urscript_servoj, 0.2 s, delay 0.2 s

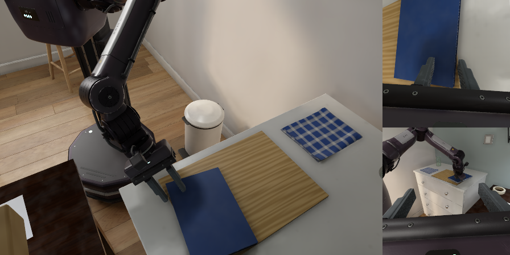R joints 22 46 15 130 -69 38 -108, 371 -101 328, 4 100 -7, 100 -4 5, 110. L joints -49 130 18 91 -60 -13 -29, 517 560 37, 20 59 -79, 53 -74 -42, 40. Torso joints 673. Camera 812 675 599, -66 -16 -73, -25 97 2
servoj([0.3768, 0.7965, 0.2638, 2.2715, -1.2036, 0.6711, -1.8784]) # right
rq_move(0) # right
servoj([-0.8589, 2.2679, 0.3075, 1.5941, -1.0478, -0.2317, -0.5001]) # left
rq_move(162) # left
set_torso([0.673])

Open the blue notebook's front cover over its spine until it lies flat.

servoj([0.3782, 0.7967, 0.2611, 2.2694, -1.2032, 0.6708, -1.8798]) # right
servoj([-0.8384, 2.2494, 0.2893, 1.5974, -1.0430, -0.2365, -0.5210]) # left
